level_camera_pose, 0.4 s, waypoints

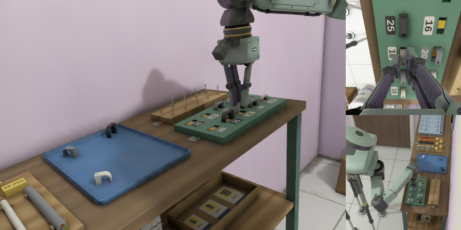R 143 212 665, 0 100 0, -69 0 72, 12. Base. Camera 268, -4 33 94, 99 13 0
R536553416500600500431500572012 B500500500

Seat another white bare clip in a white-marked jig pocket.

R536557417500600500431500572007
